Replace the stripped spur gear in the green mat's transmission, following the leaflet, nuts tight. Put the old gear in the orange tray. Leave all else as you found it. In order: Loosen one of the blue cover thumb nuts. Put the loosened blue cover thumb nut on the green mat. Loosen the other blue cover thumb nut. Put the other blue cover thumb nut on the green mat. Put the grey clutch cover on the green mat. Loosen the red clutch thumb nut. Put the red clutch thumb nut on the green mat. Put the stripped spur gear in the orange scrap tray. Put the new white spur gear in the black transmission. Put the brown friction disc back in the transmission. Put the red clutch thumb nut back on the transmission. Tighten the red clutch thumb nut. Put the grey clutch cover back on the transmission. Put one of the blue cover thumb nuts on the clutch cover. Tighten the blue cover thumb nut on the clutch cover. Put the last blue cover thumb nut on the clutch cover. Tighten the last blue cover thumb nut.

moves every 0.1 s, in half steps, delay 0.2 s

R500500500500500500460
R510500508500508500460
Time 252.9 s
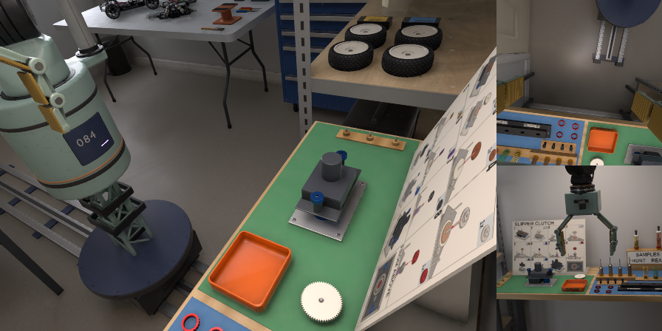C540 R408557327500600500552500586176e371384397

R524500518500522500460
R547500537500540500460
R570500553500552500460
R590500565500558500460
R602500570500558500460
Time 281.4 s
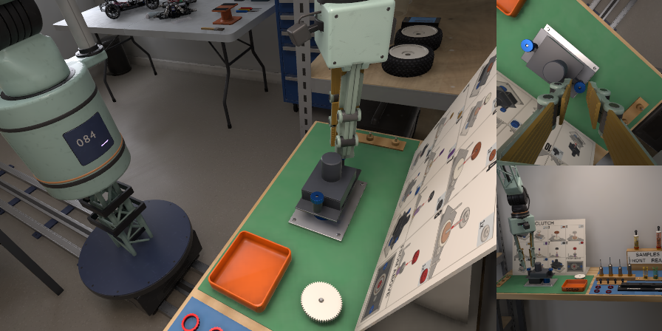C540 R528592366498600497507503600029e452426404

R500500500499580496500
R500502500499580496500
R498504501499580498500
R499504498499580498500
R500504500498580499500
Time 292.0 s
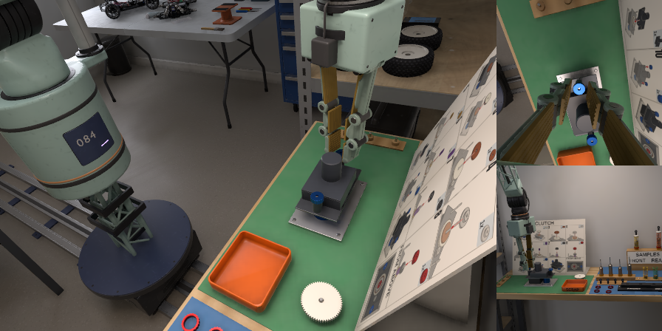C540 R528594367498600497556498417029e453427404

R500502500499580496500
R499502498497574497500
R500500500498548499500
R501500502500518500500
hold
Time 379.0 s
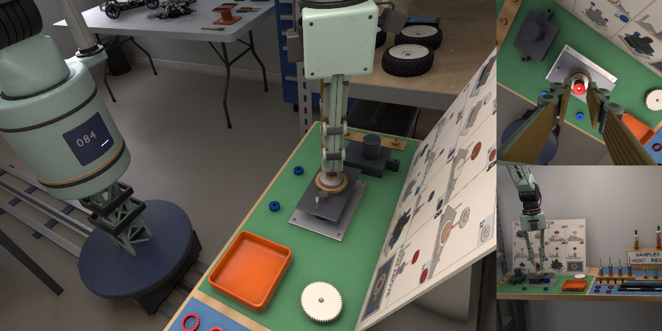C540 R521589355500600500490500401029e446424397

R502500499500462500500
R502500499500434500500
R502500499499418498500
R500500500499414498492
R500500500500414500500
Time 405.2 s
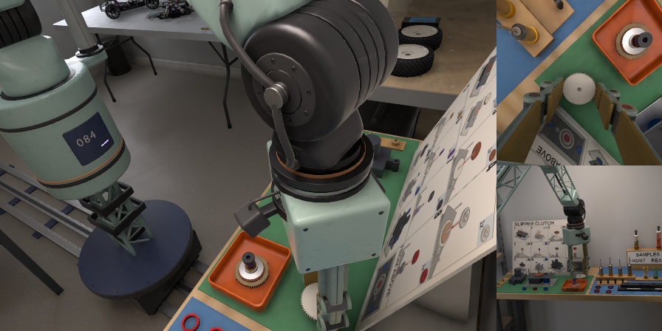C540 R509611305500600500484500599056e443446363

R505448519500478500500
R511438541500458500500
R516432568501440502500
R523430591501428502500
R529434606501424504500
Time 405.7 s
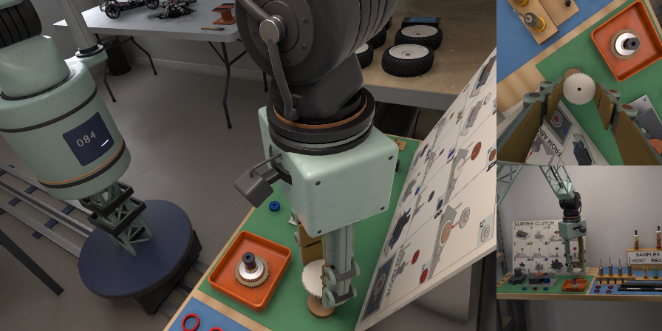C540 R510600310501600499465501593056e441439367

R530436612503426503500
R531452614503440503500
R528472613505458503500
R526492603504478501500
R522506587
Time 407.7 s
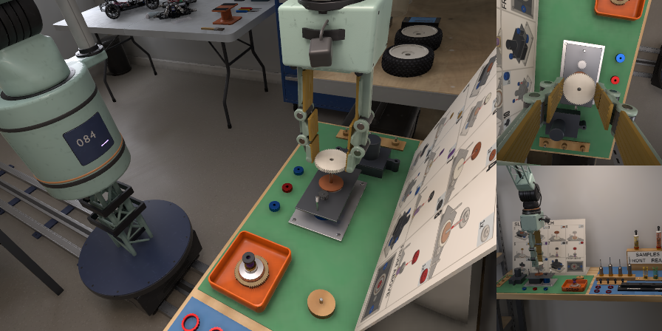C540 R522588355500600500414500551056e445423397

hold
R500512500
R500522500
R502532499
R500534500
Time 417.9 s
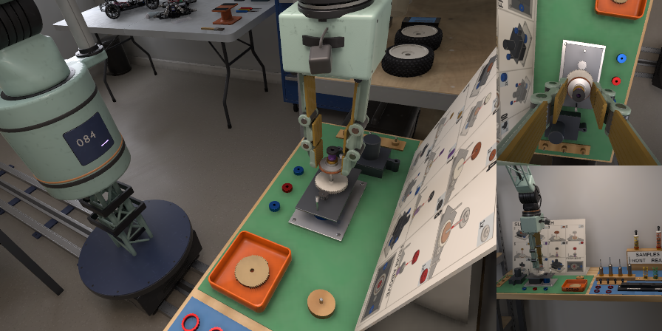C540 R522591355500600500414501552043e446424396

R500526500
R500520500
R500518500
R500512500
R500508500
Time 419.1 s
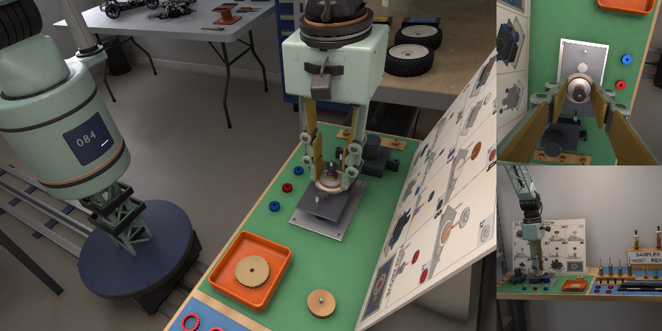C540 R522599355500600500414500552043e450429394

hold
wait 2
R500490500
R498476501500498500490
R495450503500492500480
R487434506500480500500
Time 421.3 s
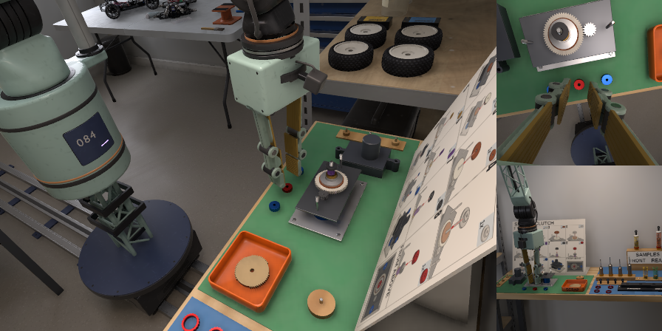C540 R501605366500600500423500436033e444422397

hold
R500512500
R500524500
R500532500
R500530500
R500522500
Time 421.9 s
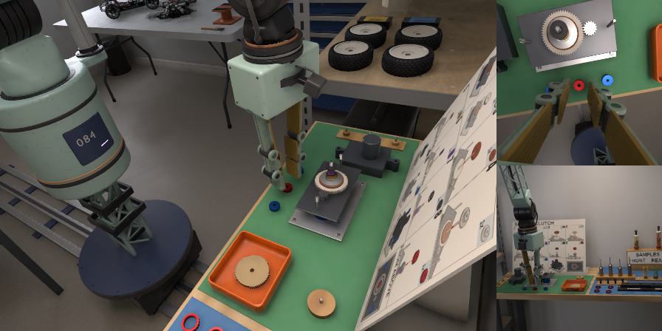C540 R501607366500600500423500436033e445423397

R500516500
hold
hold
hold
R500500500500500500467
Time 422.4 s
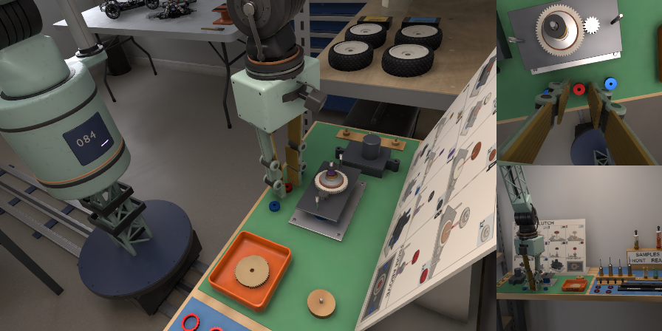C540 R501613366500600500423500436033e448427395

hold
hold
hold
hold
hold
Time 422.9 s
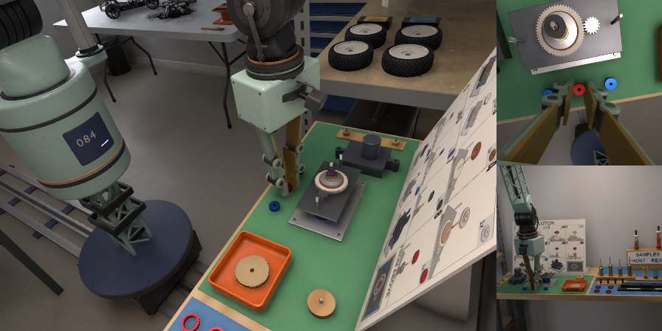C540 R501613366500600500423500436020e448427395

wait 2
R500486500
R500470500
R500450500
R502442499
R509436495501506502500
R522436488502514501500
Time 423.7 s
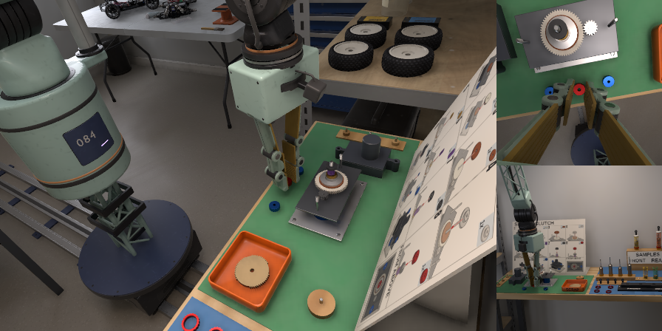C540 R501608366500600500423500436019e445423397

R545436475502512501500
R563438466
R574448461
R571464464
R555484473
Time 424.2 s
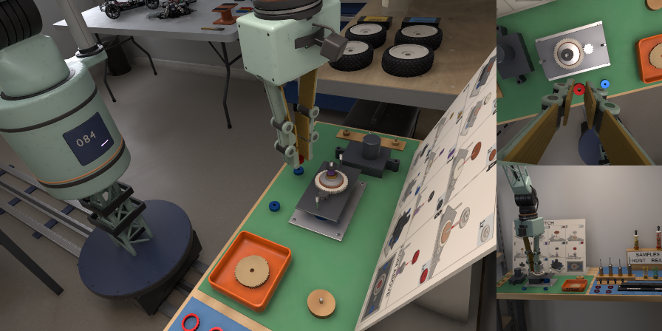C540 R508592362500600500419500441019e440418399

R535498482
R516506491
R505504497
hold
hold
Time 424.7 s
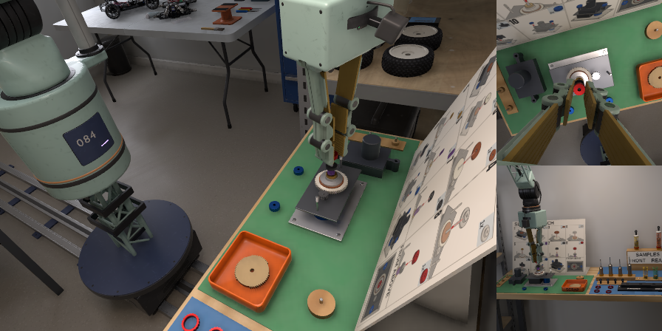C540 R522586355499600501419500441019e445422397

R500502500
R500504500
R500508500
R500508500
R502508499
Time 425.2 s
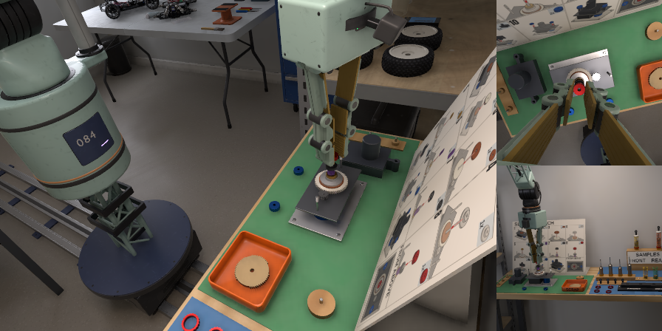C540 R522586355500600500419500441019e444422397

R500506500
R500508500
R500508500
hold
hold
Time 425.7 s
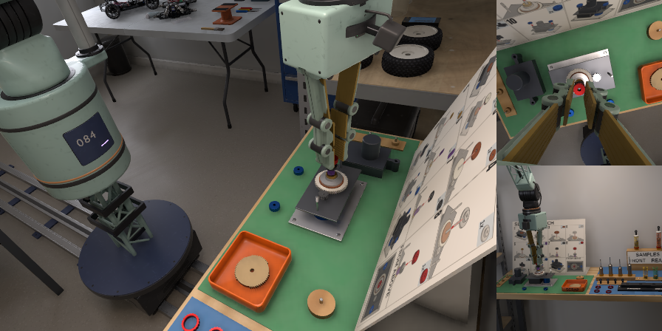C540 R522588355500600500419500441019e445423397

R500502500500534500500
R500502500500568500500
R502502499500584500500
R502502499500584500500
R502502499500584500500
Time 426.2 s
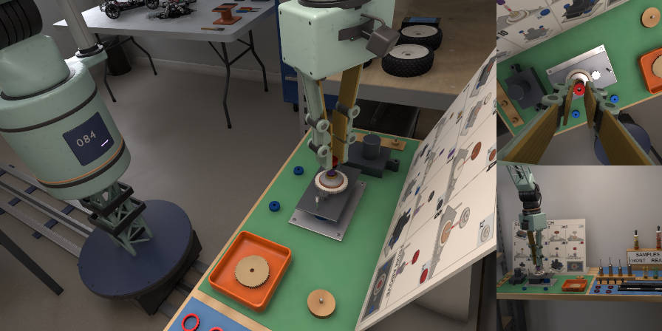C540 R522588355500600500411500454019e445423397

R502502499500584500500
R502502499500584500500
R501502498500584500500
R501502498500584500500
R499502498500584500500
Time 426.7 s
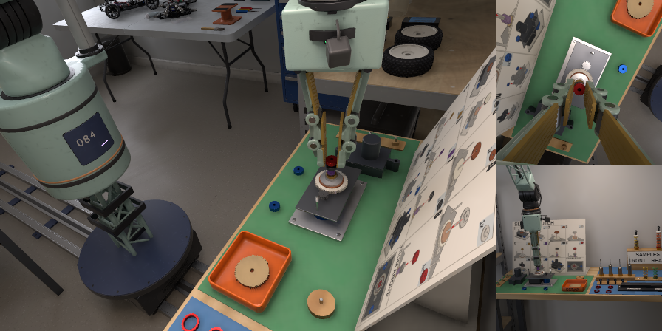C540 R522588355500600500406500535019e446423397

R499502498500584500500
R499502498500584500500
R499502498500586500500
R499502498500586500500
R499502498500584500500
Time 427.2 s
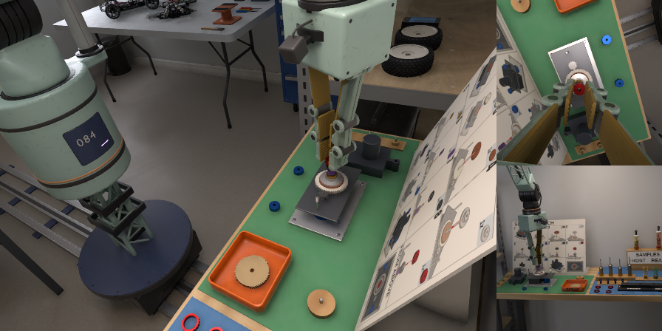C540 R522588355500600500456500590019e445423397

R499502498500584500500
R499502498500584500500
R499502498500584500500
R499502498500584500500
R499502498500584500500
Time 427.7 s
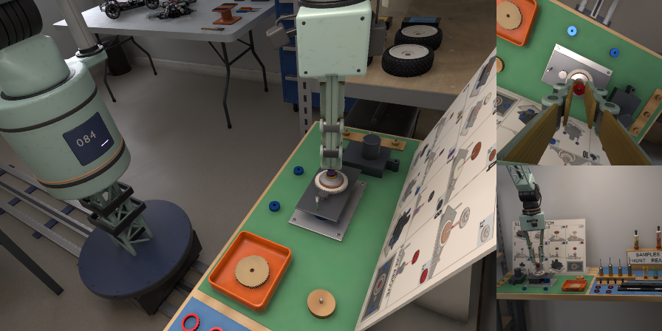C540 R522588355500600500531500595019e445423397

R499502498500584500500
R499502498500584500500
R499502498500584500500
R499502498500584500500
R498502501500584500500
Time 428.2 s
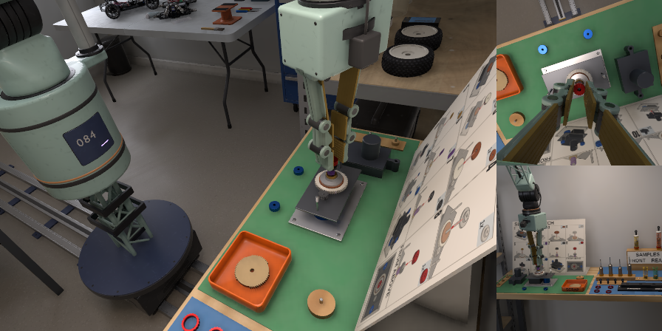C540 R522589355500600500588500548019e446423397

R498502501500584500500
R498502501500584500500
R500502500500584500500
R500502500500584500500
R500502500500584500500
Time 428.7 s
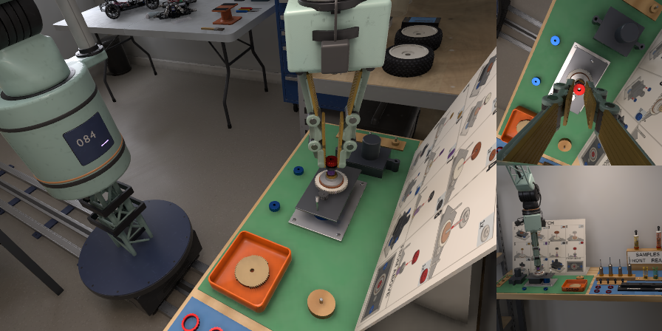C540 R522589355500600500597500474019e446423397

R500502500499584498500
R500502500499584498500
R500502500500584500500
R500502500500584500500
R500502500500582500500
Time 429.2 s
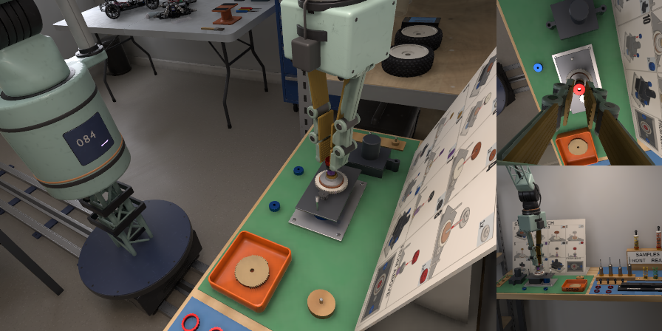C540 R521589355500600500552500415019e446423397

R500502500500578500510
R500502500500552500509
R500502500499524498500
hold
hold
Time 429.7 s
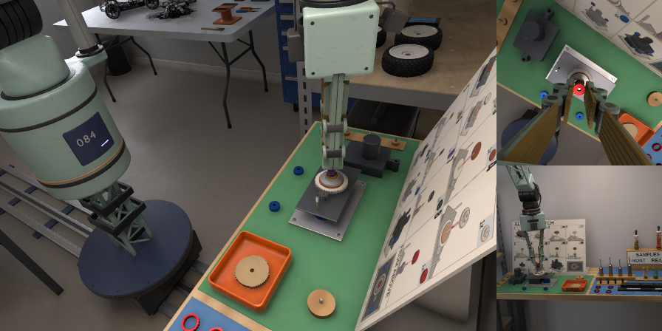C540 R521589355500600500487500401023e446424397

hold
hold
R500500500500468500500
R500500500500436500500
R500500500501420502500
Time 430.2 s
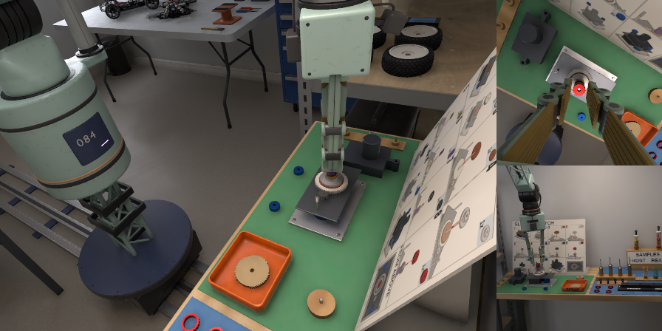C540 R522589355500600500486500401029e445423397

R500498500501418502500
R500500500500420500500
R500500500500420500500
R500500500500420500500
R500500500500420500500
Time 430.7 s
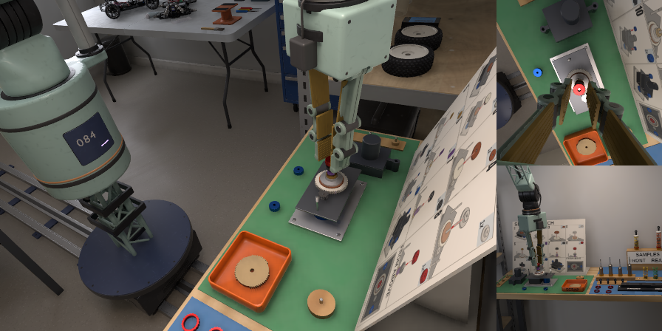C540 R521589355500600500554500416029e446424397

R500500500500420500500
R500500500500420500500
R500500500500420500500
R500498500500420500500
R500500500500420500500
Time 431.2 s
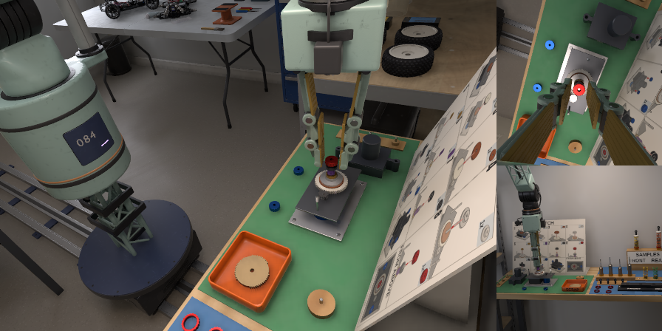C540 R522589355500600500597500474029e446423397

R500500500500420500500
R500500500500420500500
R500500500500420500500
R500500500500420500500
R500500500500420500500
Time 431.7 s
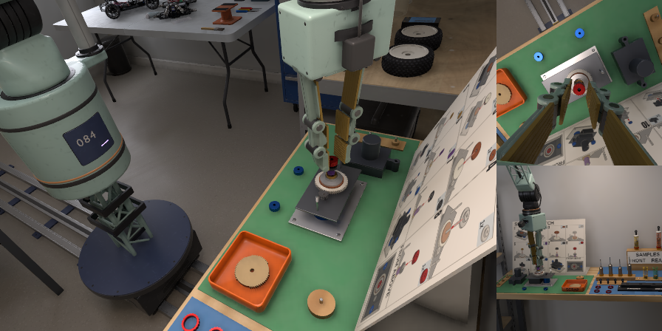C540 R522589355500600500589500545029e445423397

R500498500500420500500
R500500500500420500500
R499500498498420501500
R500500500498420501500
R500500500500420500500
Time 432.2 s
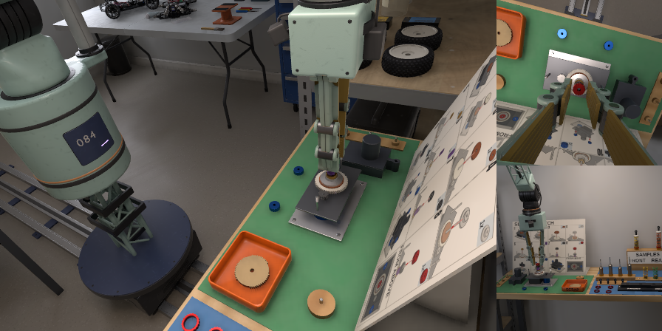C540 R522589355500600500536500593029e445423396

R500500500500420500500
R500500500500420500500
R501500502500420500500
R500500500500420500500
R499500498500420500500
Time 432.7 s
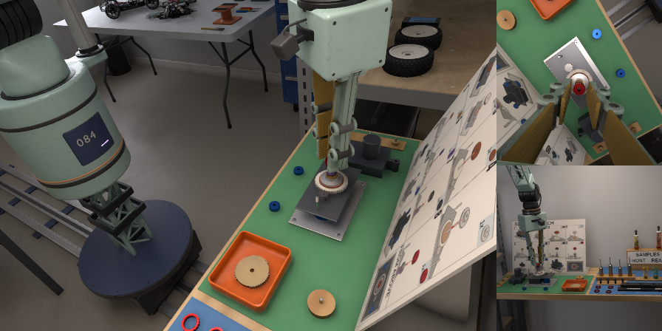C540 R522589356500600500465500594029e445423397

R500500500500420500500
R500500500500420500500
R500500500500420500500
R500498500500420500500
R500500500500420500500
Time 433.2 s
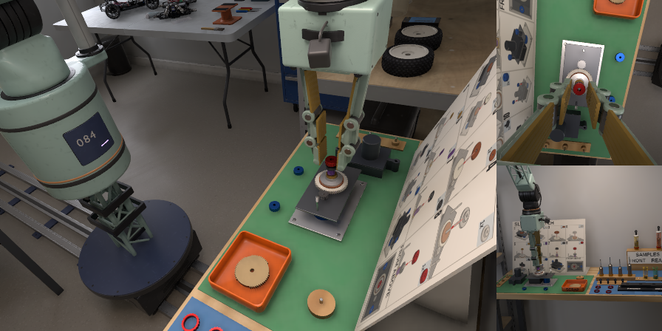C540 R522589355500600500411500546029e445423397

R500500500500420500500
R500500500500420500500
R500500500500420500500
R500500500500420500500
R500500500500426500500
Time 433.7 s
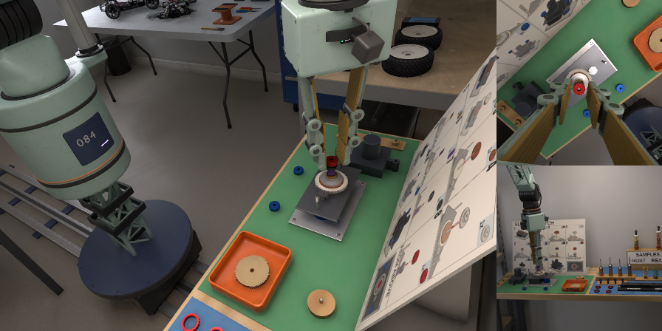C540 R521588355500600500403500475029e445423396

R500500500500452500500
hold
hold
hold
R500500500499504498484
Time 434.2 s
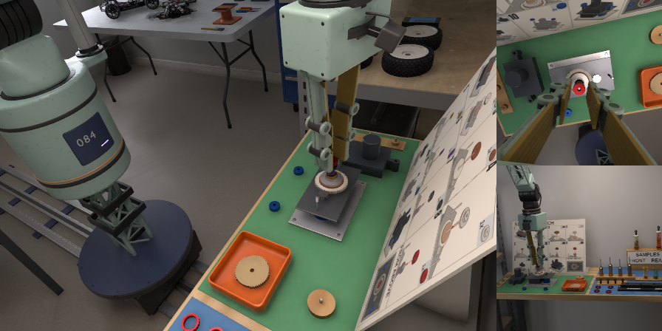C540 R521589355500600500423500437029e446424397

R502500499499512498500
R500498500500538500500
R500500500500566500500
R500500500500582500500
R500500500501584502500
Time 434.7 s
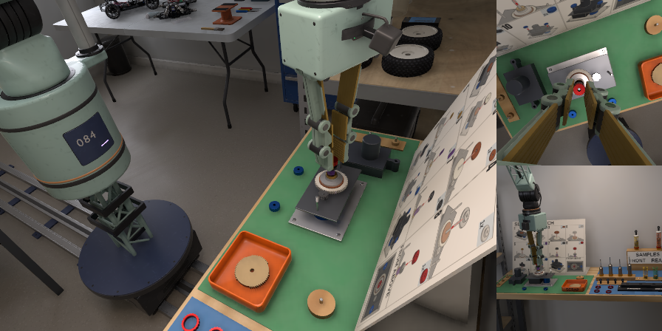C540 R522588355501600500412501452020e445423397

R500500500501584502492
R500500500500584500500
R500500500500584500500
R500500500500584500500
R500500500500584500500
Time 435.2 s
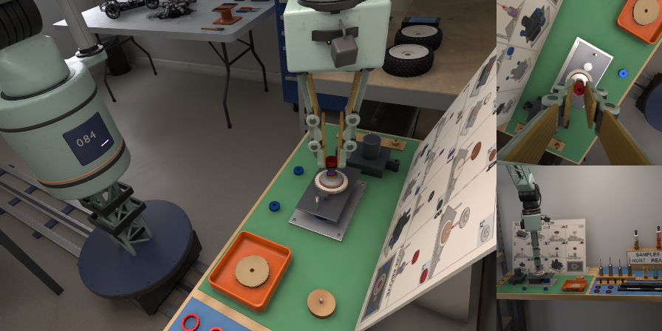C540 R522589355500600500404500526019e445423397

R500500500500584500500
R500500500500584500500
R500500500500584500500
R500500500500584500500
R500500500500584500500
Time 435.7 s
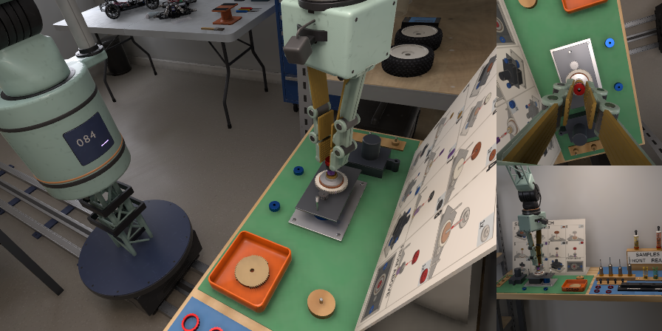C540 R521589355500600500449500586019e446423397

R500500500500584500500
R500500500500584500500
R500500500499584498500
R500500500499584498500
R500500500500584500500
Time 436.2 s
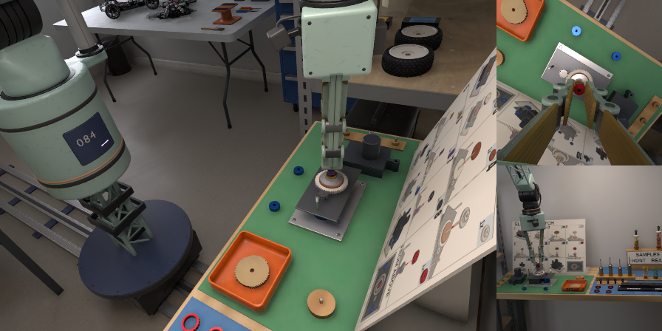C540 R521589355500600500522500597019e446424397

R502500499502584501500
R500500500502584499500
R499500498499584498500
R500500500498584499500
R500500500500584500500
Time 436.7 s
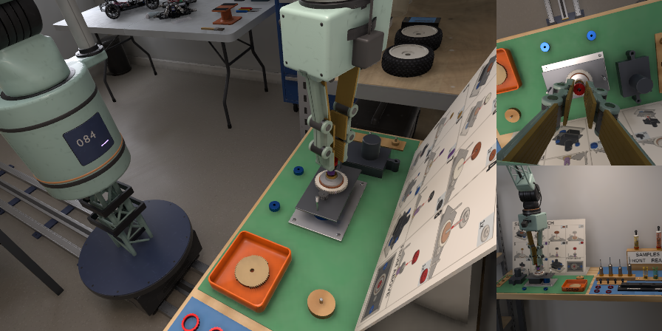C540 R521589355500600500584500555019e446424396

R500500500502584499500
R499500498502584499500
R499500498500584500500
R500500500500584500500
R500500500500584500500
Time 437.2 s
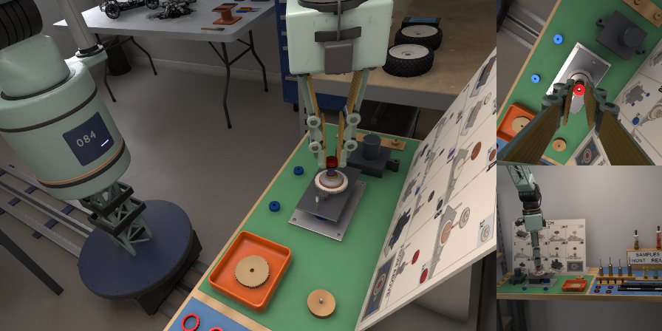C540 R522589355500600500598500482019e445423396

R500500500500584500500
R500500500500584500500
R499500498500584500500
R499500498500584500500
R500500500500582500500
